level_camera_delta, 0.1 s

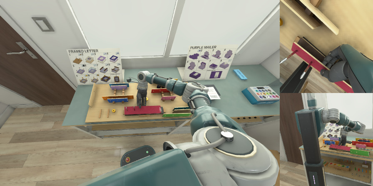R -2 625 300, 2 34 -94, -17 93 33, 8, tips 15 36 125, 22 59 126, 5 57 125, -13 55 122, -28 55 110. Base. Head -18 56. Camera 1465, 0 83 56, 100 0 0

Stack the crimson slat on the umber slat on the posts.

R500499504500500500501t500500500i500500500m500501500r500500500l500500500 B500500500
